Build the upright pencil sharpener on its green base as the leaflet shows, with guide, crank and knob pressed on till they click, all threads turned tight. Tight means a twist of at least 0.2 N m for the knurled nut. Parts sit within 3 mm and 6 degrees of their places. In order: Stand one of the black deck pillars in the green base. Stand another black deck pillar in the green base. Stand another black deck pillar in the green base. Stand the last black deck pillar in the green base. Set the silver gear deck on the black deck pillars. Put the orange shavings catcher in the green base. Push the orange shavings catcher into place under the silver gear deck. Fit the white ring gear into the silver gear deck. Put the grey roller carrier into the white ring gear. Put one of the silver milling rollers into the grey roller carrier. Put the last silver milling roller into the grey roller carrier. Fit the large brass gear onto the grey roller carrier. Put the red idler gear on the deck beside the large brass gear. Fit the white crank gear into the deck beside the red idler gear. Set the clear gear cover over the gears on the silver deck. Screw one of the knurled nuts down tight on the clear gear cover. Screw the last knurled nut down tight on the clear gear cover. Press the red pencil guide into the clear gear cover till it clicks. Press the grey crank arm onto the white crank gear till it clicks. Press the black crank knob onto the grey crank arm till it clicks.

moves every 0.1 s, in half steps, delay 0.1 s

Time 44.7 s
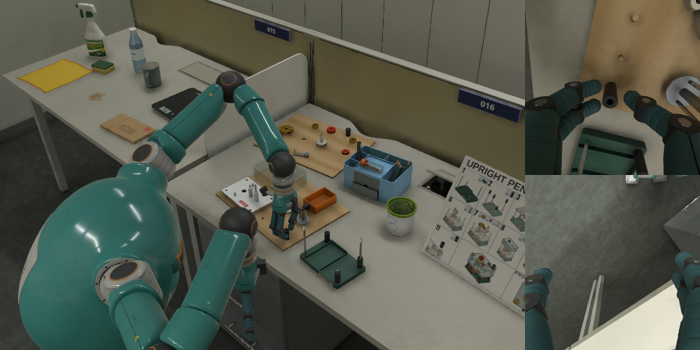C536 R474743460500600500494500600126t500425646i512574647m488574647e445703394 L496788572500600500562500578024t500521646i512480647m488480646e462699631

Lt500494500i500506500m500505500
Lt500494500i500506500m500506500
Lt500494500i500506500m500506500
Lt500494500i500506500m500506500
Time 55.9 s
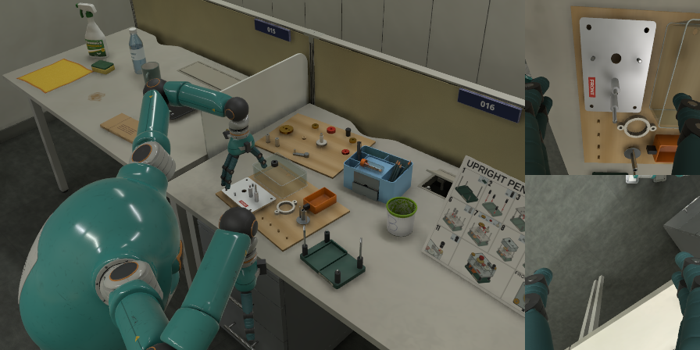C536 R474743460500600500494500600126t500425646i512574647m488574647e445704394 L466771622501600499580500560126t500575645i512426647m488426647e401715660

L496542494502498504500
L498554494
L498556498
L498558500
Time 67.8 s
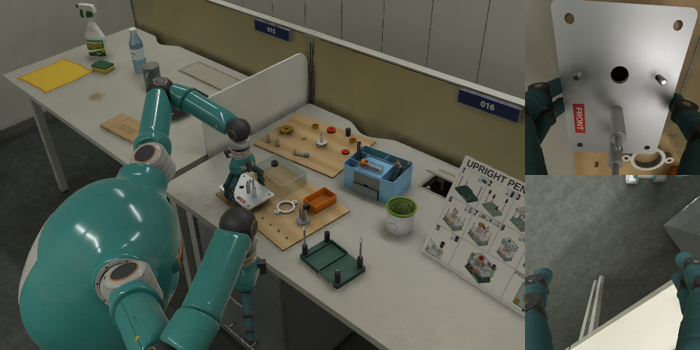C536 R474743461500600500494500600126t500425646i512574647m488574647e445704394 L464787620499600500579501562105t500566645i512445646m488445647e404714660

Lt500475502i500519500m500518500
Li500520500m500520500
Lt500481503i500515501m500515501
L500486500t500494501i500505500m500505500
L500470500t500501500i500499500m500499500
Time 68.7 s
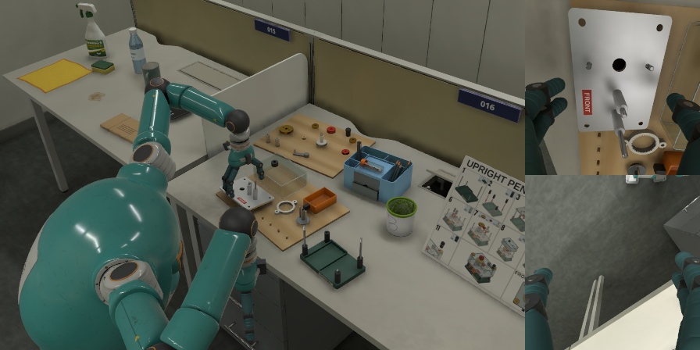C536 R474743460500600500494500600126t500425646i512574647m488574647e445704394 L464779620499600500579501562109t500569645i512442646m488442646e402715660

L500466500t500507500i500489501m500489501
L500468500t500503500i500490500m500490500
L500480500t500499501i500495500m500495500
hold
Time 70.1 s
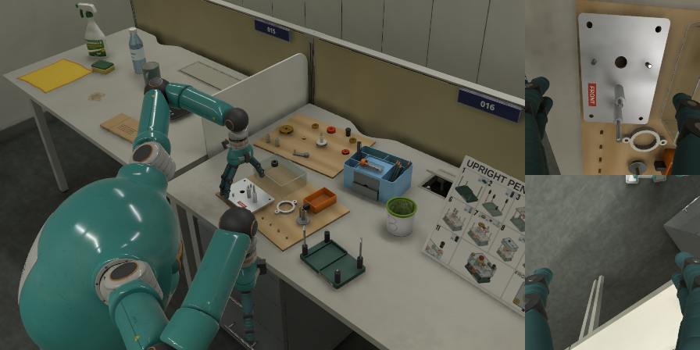C536 R474743460500600500494500600126t500425646i512574647m488574647e445704394 L464780620499600500579501562126t500575646i512426646m488426647e402715660

L500556500
L498542500
L498528500
L500518500
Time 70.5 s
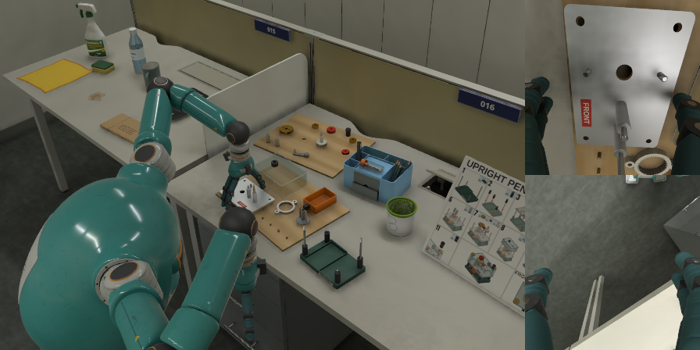C536 R474743460500600500494500600126t500425646i512574647m488574647e445704394 L463791620498600500579501562126t500575646i512426646m488426647e404714660

L500512500
hold
L500502500
hold
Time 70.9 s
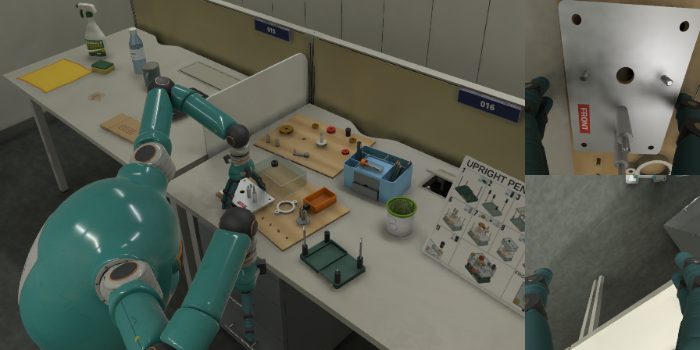C536 R474743460500600500494500600126t500425646i512574647m488574647e445704394 L464793620499600500579501562126t500576645i512426646m488426647e405714660

hold
L500504500t500499500
hold
L500504500
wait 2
L500502500
L500500500
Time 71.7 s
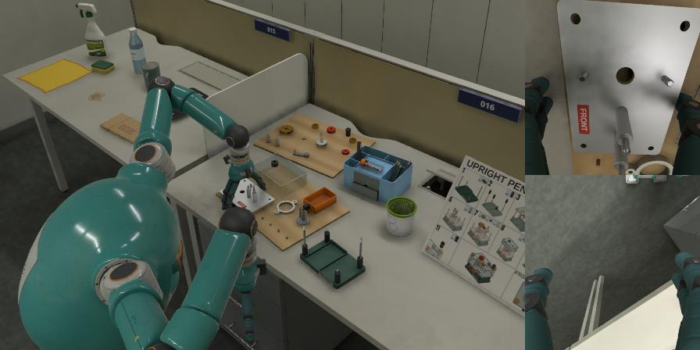C536 R474743460500600500494500600126t500425646i512574647m488574647e445704394 L464793620499600500578500562126t500576645i512426646m488426647e405714660

Lt500498501
L500500500
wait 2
Lt500495500i500504500m500504500
Lt500494500i500505500m500505500
Li500505500m500505500
Lt500500501i500505500m500504500
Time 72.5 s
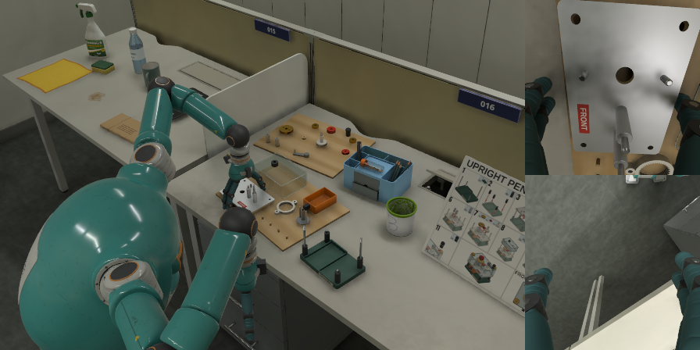C536 R474743460500600500494500600126t500425646i512574647m488574647e445704394 L464793620499600500578501562126t500574645i512429647m488429647e405714660

Lt500501501i500505500m500504500
Li500504500m500504500
Li500504500m500504500
Li500504500m500504500
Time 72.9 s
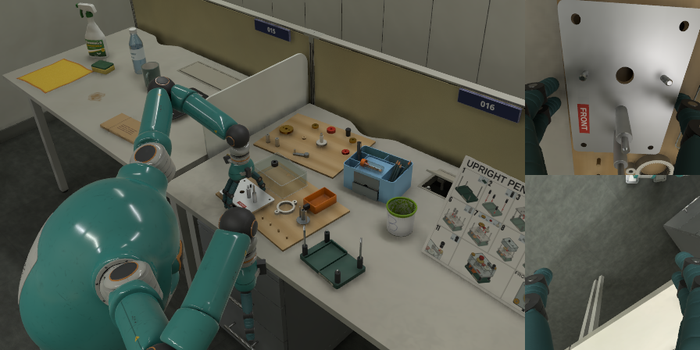C536 R474743460500600500494500600126t500425646i512574647m488574647e445704394 L464793619499600500579501562122t500574645i512436647m488435647e405714660

Li500504500m500504500
Li500504500m500504500
Li500504500m500504500
Li500504500m500504500
Li500504500m500504500
Li500504500m500504500
Li500505500m500504500
Li500505500m500499500
Li500505500m500499500
Li500505500
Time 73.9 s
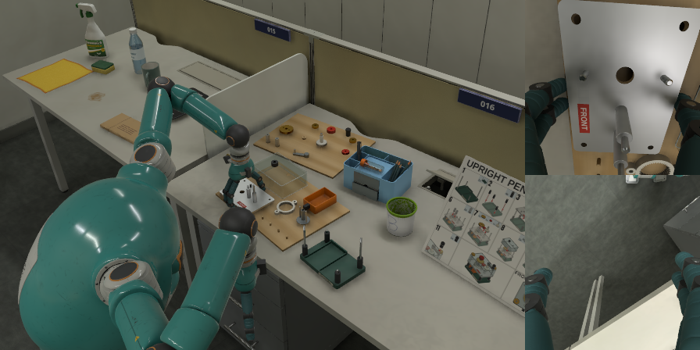C536 R474743460500600500494500600126t500425646i512574647m488574647e445704394 L463793619499600500578501562112t500574645i512447646m488444647e405714660

Li500506500
hold
Lt500490502m500504501
Lt500478504i500513501m500513501
Lt500467504i500522499m500521500
Lt500467504i500527499m500522500
Lt500467502i500531497m500524498
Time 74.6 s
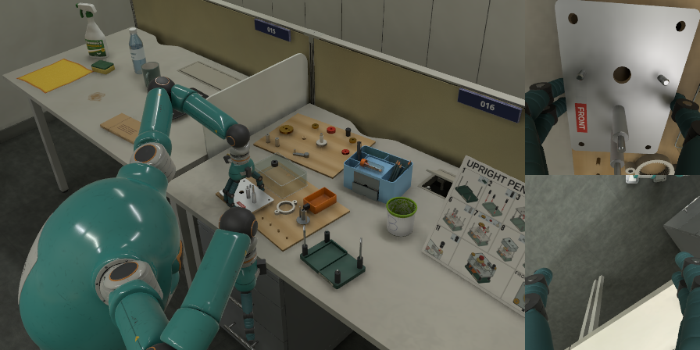C536 R474743460500600500494500600126t500425646i512574647m488574647e445704394 L464793620499600500578501562105t500569646i512447646m488447647e405714660

Lt500467502
Lm500524499
hold
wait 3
L500494500
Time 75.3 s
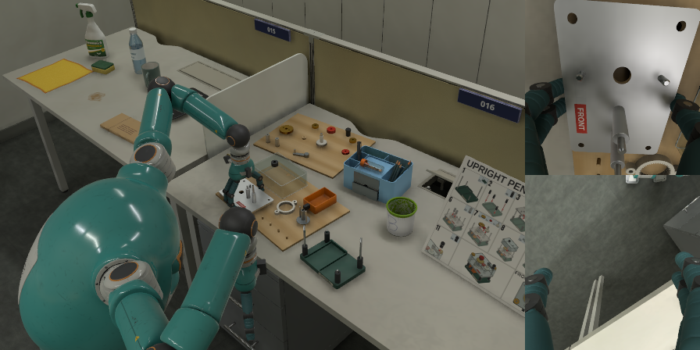C536 R474743460500600500494500600126t500425646i512574647m488574647e445704394 L463793619499600500578501562104t500569645i512448646m488447647e405714660

L500486500
L502472500e490506501
L502464500e490508501
L500472500
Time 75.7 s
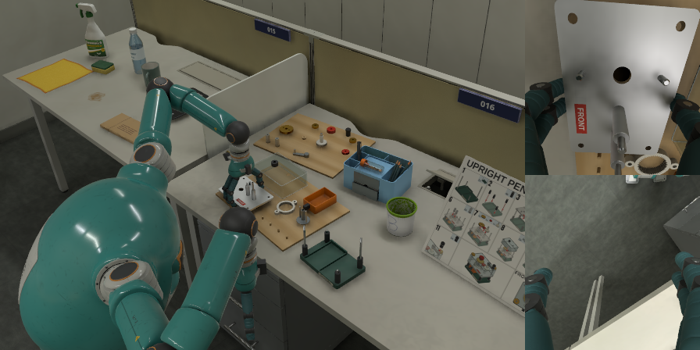C536 R474743461500600500494500600126t500425646i512574647m488574647e445704394 L463790620499600500579501562104t500569645i512448646m488447647e404715660

hold
hold
hold
L500486500t500483503i500516500m500512500
L500470500t500499500i500500501m500500501
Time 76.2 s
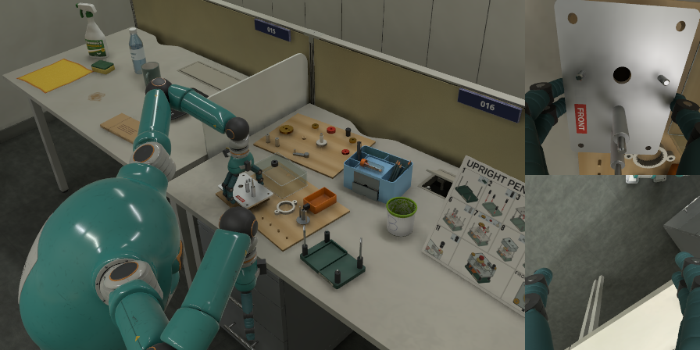C536 R474743461500600500494500600126t500425646i512574647m488574647e445704394 L463787620499600500579501562104t500569645i512448646m488447647e403715660

L502462500t500501500i500499500m500498500
L500462500t500502500i500497500m500497500
L500462500t500503500i500497500m500497500
L500464500t500506500i500486500m500488500
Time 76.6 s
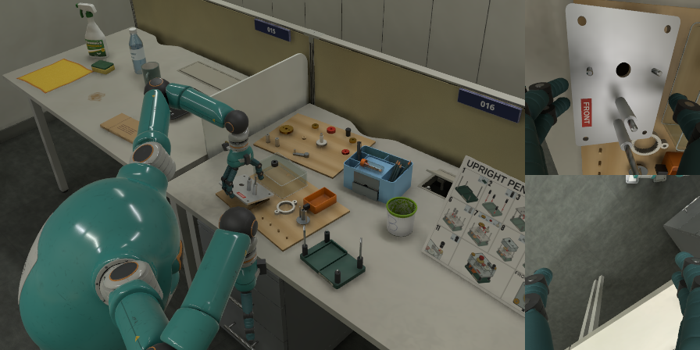C536 R474743460500600500494500600126t500425646i512574647m488574647e445704394 L464780620499600500579501562108t500570645i512446646m488445647e402715660

L500464500t500504501i500486501m500482500
L500468500t500503501i500488501
L500480500t500500501i500492500
hold
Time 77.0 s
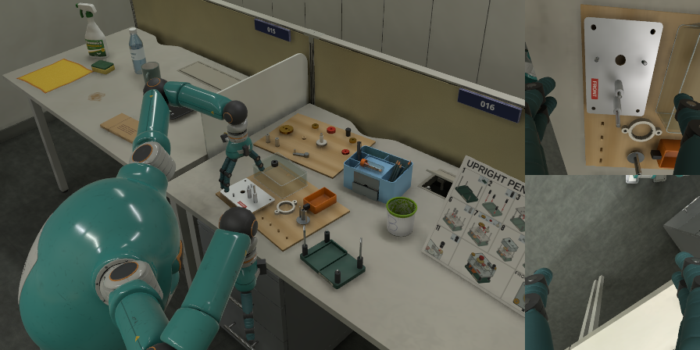C536 R474743460500600500494500600126t500425646i512574647m488574647e445704394 L464772620499600500579501562126t500576645i512431647m488428647e401715660

Lt500499500
hold
hold
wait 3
L502522500
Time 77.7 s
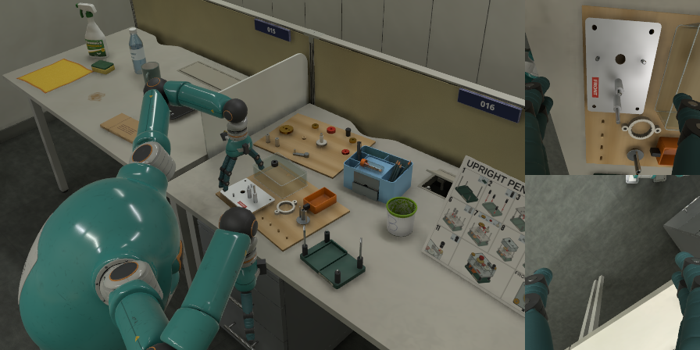C536 R474743460500600500494500600126t500425646i512574647m488574647e445704394 L464771620499600500579501562126t500576645i512426647m488426647e401715660

L502544498500502500500
L502556498e504506502
L502558500
L500556500
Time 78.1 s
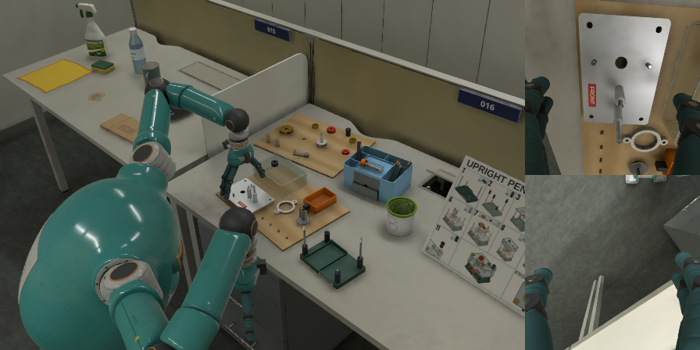C536 R474743460500600500494500600126t500425646i512574647m488574647e445704394 L464779619498600500579501561126t500576645i512426647m488426647e402715660

L498554500
L498542500
L500528500
L500518500
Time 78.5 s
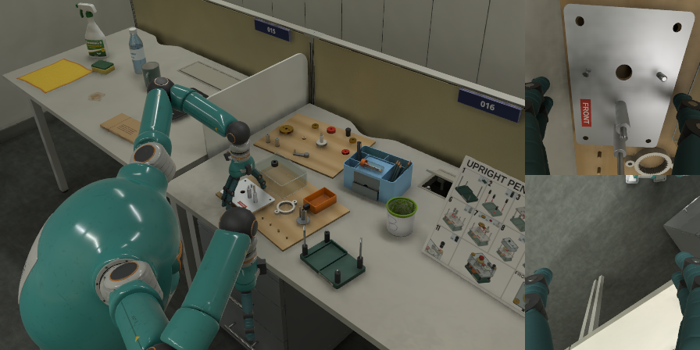C536 R474743460500600500494500600126t500425646i512574647m488574647e445704394 L464790619498600500579501561126t500576645i512426647m488426647e404715660

L500512500
hold
hold
hold
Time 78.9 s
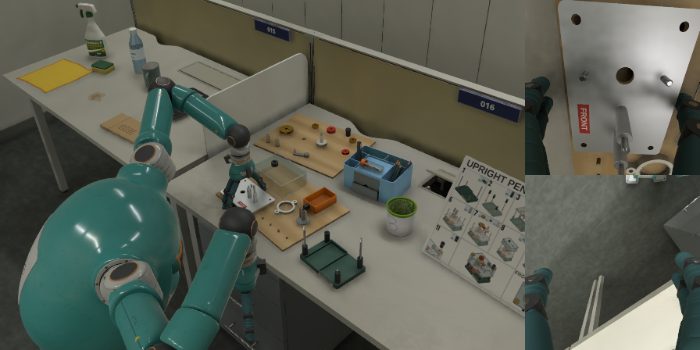C536 R474743460500600500494500600126t500425646i512574647m488574647e445704394 L464793619499600500579501561126t500576645i512426647m488426647e405714660

L500504500t500499501
L500506500
hold
hold
L500502500
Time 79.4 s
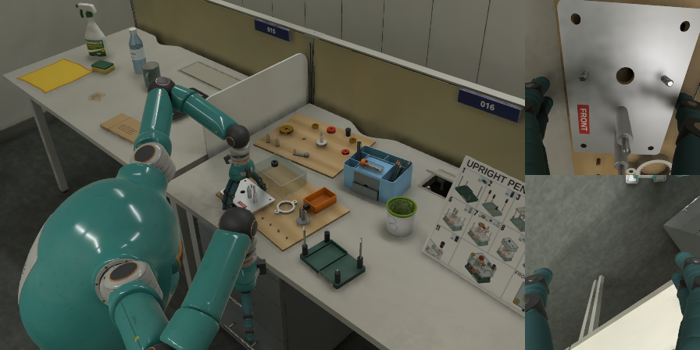C536 R474743460500600500494500600126t500425646i512574647m488574647e445704394 L464793619500600500579500561126t500576645i512426647m488426647e405714660

L500500500t500498500
hold
hold
hold
L500500500t500494501i500504500m500504500
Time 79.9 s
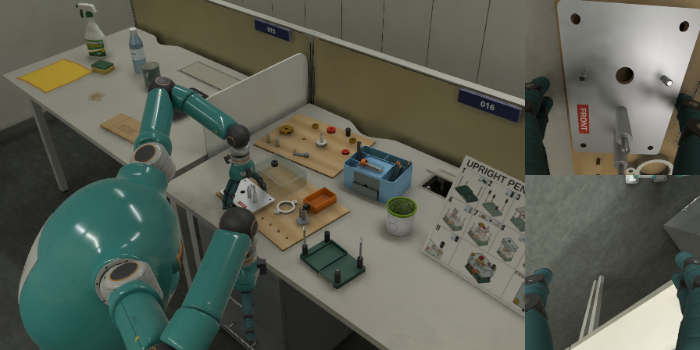C536 R474743460500600500494500600126t500425646i512574647m488574647e445704394 L464793619499600500579501561126t500576645i512426647m488426647e405714660

Li500505500m500505500
Lt500494501
Lt500500501i500504499m500504499
Li500504499m500504499
Li500504500m500504500
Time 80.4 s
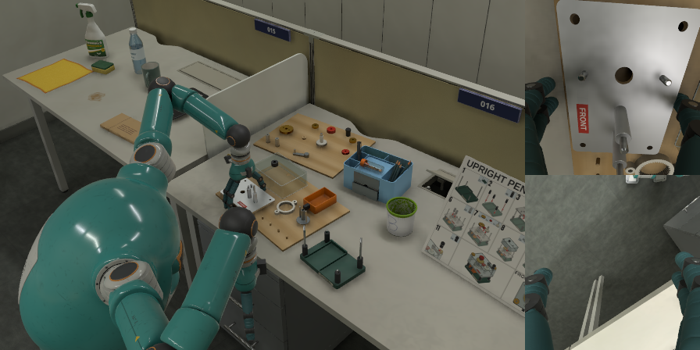C536 R474743460500600500494500600126t500425646i512574647m488574647e445704394 L464793619499600500579501561123t500573645i512433647m488433647e405714660

Li500505500m500505500
Li500505500m500505500
Lt500499500i500505500m500505500
Li500505500m500505500
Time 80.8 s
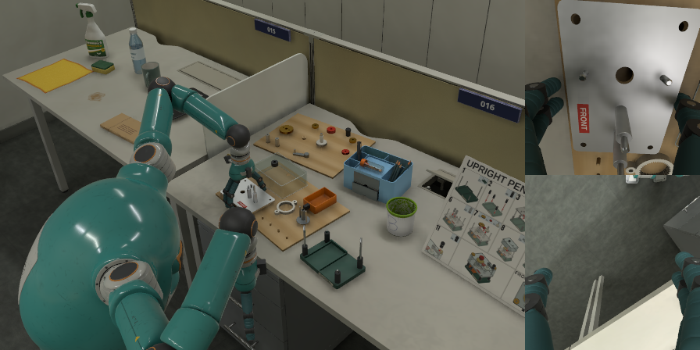C536 R474743460500600500494500600126t500425646i512574647m488574647e445704394 L464793619499600500579501561117t500574646i512440647m488440647e405714660

Li500505500m500505500
Li500505500m500505500
Li500505500m500505500
Li500505500m500506500
Li500506500m500506500
Li500506500m500506500
Lt500499500i500506500m500506500
Lt500495501i500502501m500502501
Lt500483504i500509501m500509501
Lt500472505i500517500m500518500
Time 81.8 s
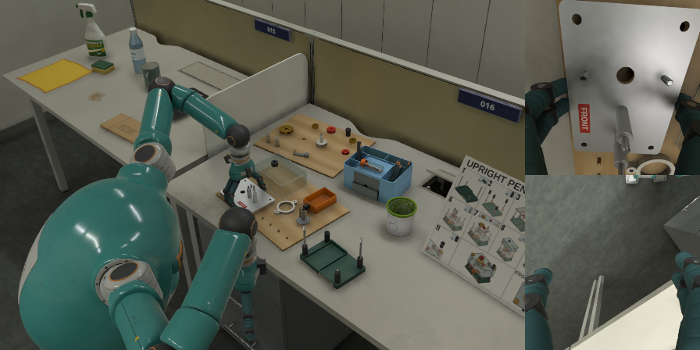C536 R474743460500600500494500600126t500425646i512574647m488574647e445704394 L464793619499600500579501561109t500575645i512449646m488449646e405714660

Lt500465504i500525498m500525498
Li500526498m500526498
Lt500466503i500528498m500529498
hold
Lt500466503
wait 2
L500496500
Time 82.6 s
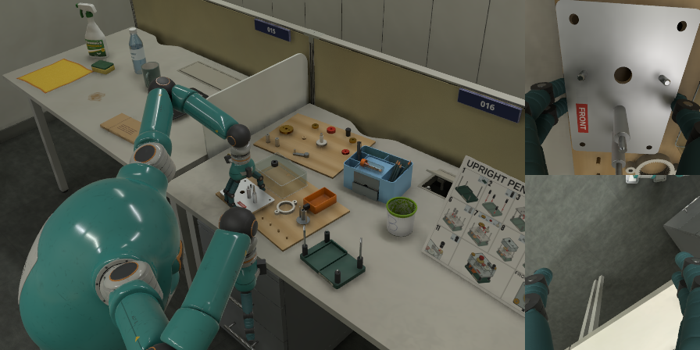C536 R474743460500600500494500600126t500425646i512574647m488574647e445704394 L464793619498600500579501561105t500570645i512448646m488448646e405714660

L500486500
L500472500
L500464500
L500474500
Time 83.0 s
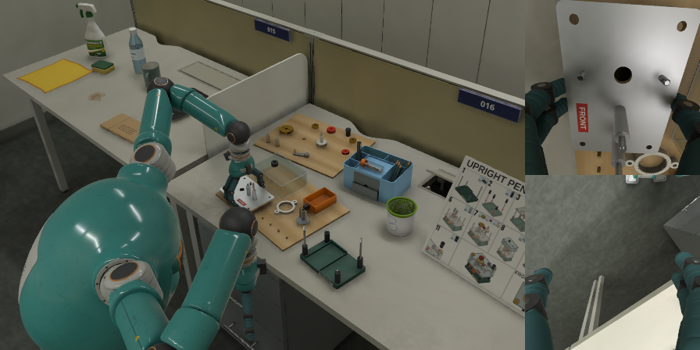C536 R474743461500600500494500600126t500425646i512574647m488574647e445704394 L464789619499600500579501561105t500570645i512448646m488448646e404714660

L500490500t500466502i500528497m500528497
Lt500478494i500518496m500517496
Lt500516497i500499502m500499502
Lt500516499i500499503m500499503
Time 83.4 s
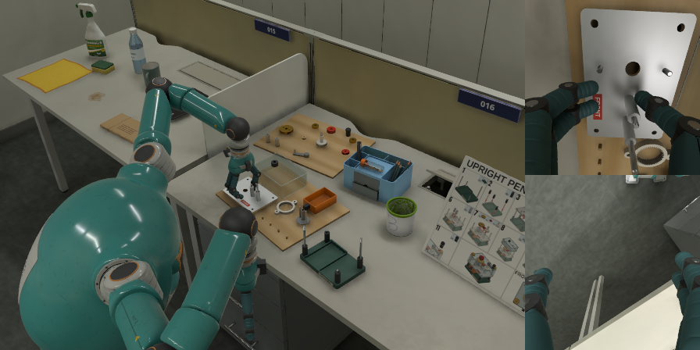C536 R474743461500600500494500600126t500425646i512574647m488574647e445704394 L464787619499600500579501561033t500530646i512480643m488480643e403714660

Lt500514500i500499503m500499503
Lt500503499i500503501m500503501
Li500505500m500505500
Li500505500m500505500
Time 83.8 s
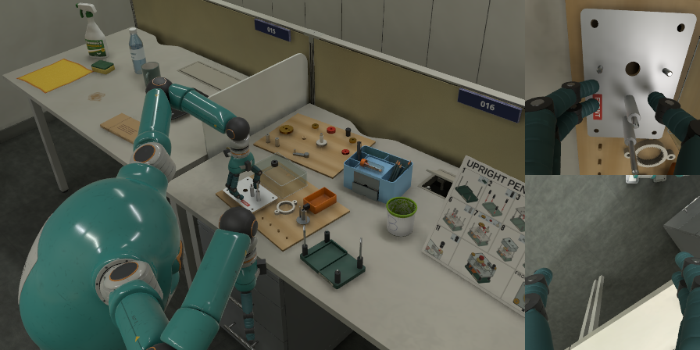C536 R474743460500600500494500600126t500425646i512574647m488574647e445704394 L464787619499600500579501561052t500547646i512478647m488478647e403714660

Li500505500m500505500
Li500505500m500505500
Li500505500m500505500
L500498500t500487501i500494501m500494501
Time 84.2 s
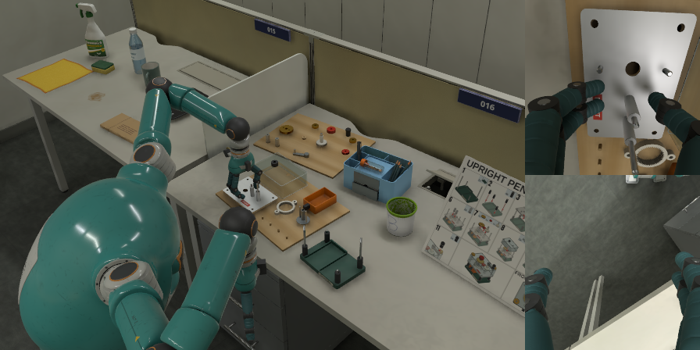C536 R474743460500600500494500600126t500425646i512574647m488574647e445704394 L464787619499600500579501561046t500548645i512484647m488484647e403714660

L500488500t500496500i500473500m500473500
L500474500t500506500i500466500m500469501
L500466500t500519500i500464499m500464499
L500464500t500525500i500468499m500467499
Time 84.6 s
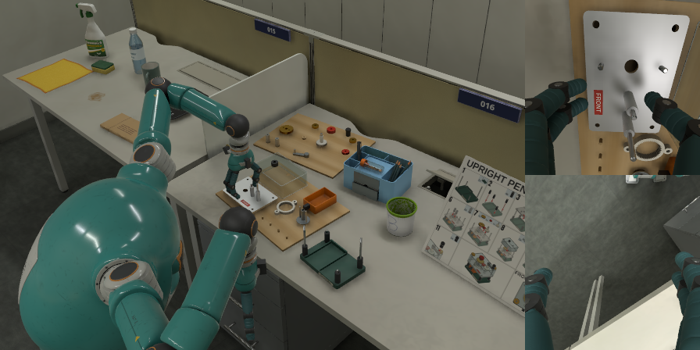C536 R474743460500600500494500600126t500425646i512574647m488574647e445704394 L464783619499600500579501561069t500546646i512459648m488461648e403715660

L500464500t500525500i500472499m500470499
L500464500m500481499
L500464500t500507499
L500466500t500502500
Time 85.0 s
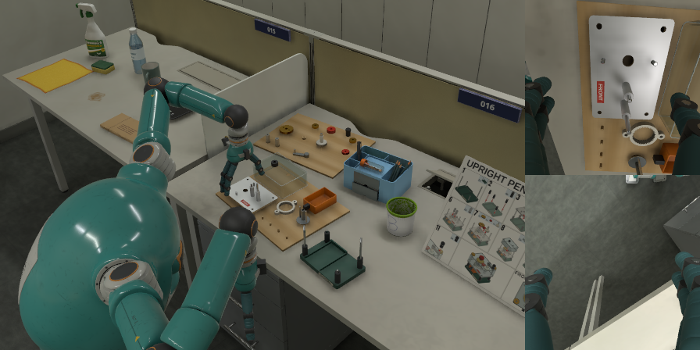C536 R474743460500600500494500600126t500425646i512574647m488574647e445704394 L464775619499600500579501561126t500574646i512427647m488426647e402714660

L500476500
Lt500501500
hold
hold
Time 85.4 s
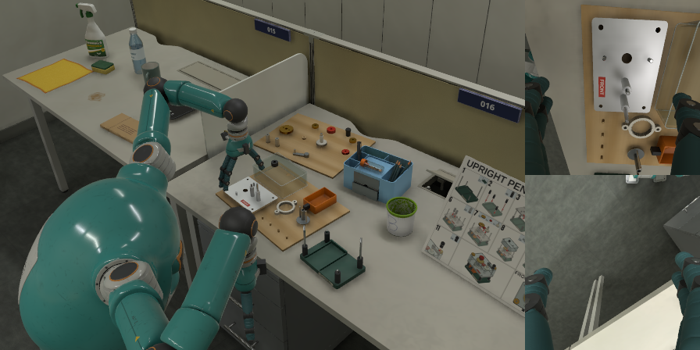C536 R474743460500600500494500600126t500425646i512574647m488574647e445704394 L464771619499600500579501561126t500575646i512426646m488426647e402714660

L506520504
L509540509500498500500
L506548506
L502548502
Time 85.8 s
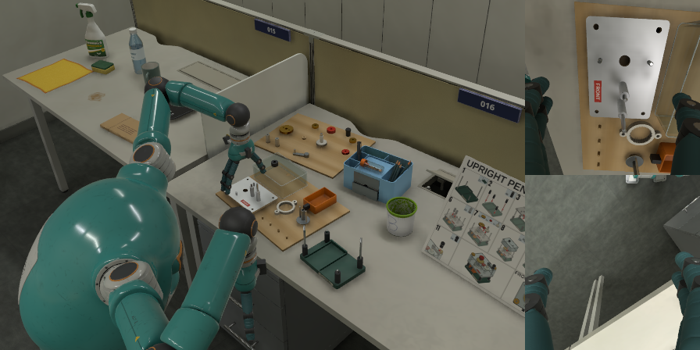C536 R474743460500600500494500600126t500425646i512574647m488574647e445704394 L465776621499600500579501562126t500575646i512426647m488426647e402714660

L500548500
L500546500e508506501
L504534502
L508520505
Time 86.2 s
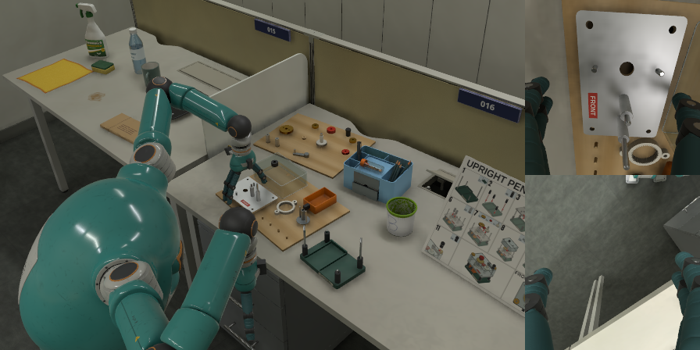C536 R474743460500600500494500600126t500425646i512574647m488574647e445704394 L465785621498600500578502562126t500575646i512426647m488426647e404714660

L506514506
L506514504
L504516502t500501499
L502518500
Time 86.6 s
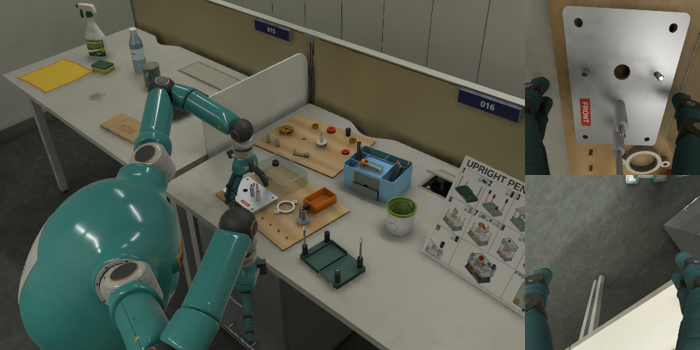C536 R474743460500600500494500600126t500425646i512574647m488574647e445704394 L466789622499600500579501562126t500575646i512426647m488426647e405714660

L500516500
L500512500
hold
hold
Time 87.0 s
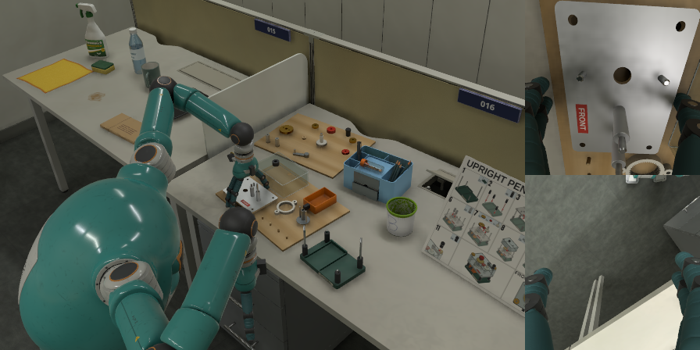C536 R474743460500600500494500600126t500425646i512574647m488574647e445704394 L467793622499600500578501562126t500575645i512426647m488426647e406714660

hold
L500504502
Lt500501500
L500504500
hold
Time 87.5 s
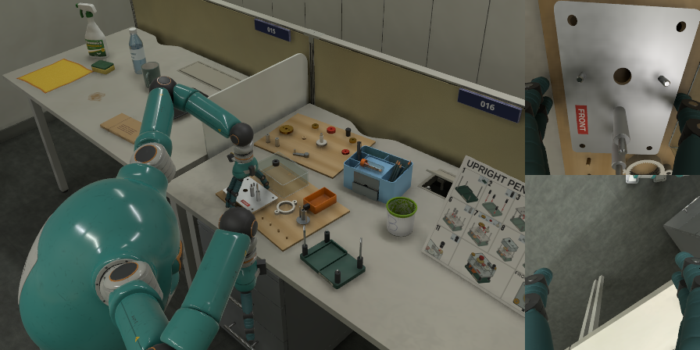C536 R474743460500600500494500600126t500425646i512574647m488574647e445704394 L466793622499600500579501562126t500575645i512426647m488426647e406714660

hold
L500502502
L500500502
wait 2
Lt500496500i500504500m500504500
Lt500495500i500505500m500505500
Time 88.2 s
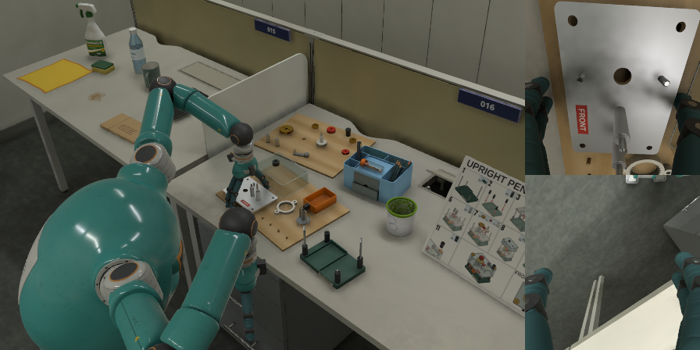C536 R474743460500600500494500600126t500425646i512574647m488574647e445704394 L466793622499600500579501562126t500575646i512426647m488426647e406714660

Lt500495500i500505500
Lt500495500i500499500m500498500
Lt500495500m500498500
Lt500495500
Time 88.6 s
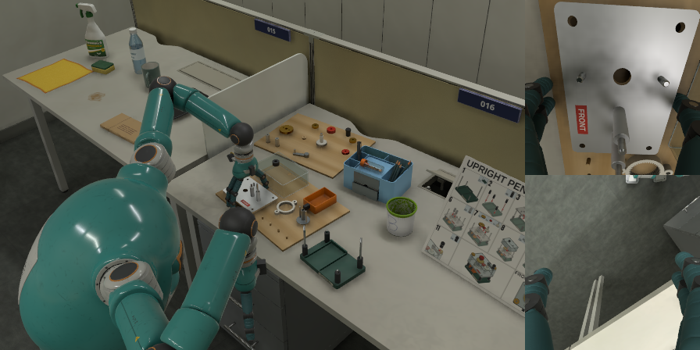C536 R474743460500600500494500600126t500425646i512574647m488574647e445704394 L467793622499600500578501562126t500571645i512429646m488428646e406714660

Lt500495502i500505501m500505501
L500500498t500484505i500515504m500514504
Lt500477505i500519504m500518504
Lt500478504i500517504m500516504
Lt500480502i500514502m500513502
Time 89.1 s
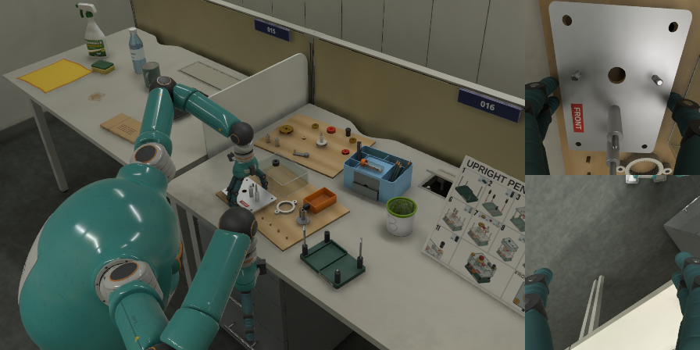C536 R474743460500600500494500600126t500425646i512574647m488574647e445704394 L467792622499600500579501562115t500566647i512434648m488433648e406714660

Lt500481502i500515502m500514502
Lt500480501i500516502m500515502
Lt500479500i500519501m500517501
Lt500477500i500520501m500519501
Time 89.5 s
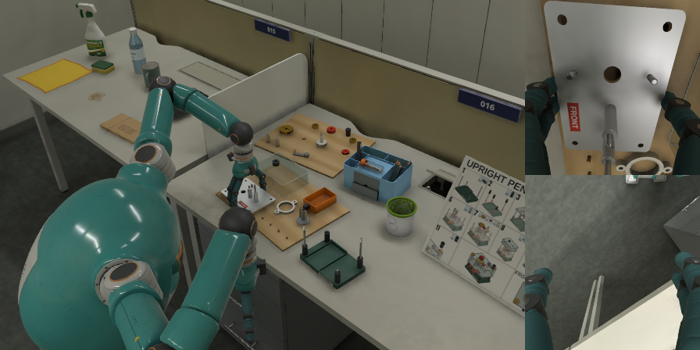C536 R474743460500600500494500600126t500425646i512574647m488574647e445704394 L467792622499600500579500562105t500560648i512438649m488437649e406714660

Lt500476500i500522501m500520501
Lt500474500i500523501m500522502
L500498502t500473499i500524501
L500490502
L502476502
L502464500
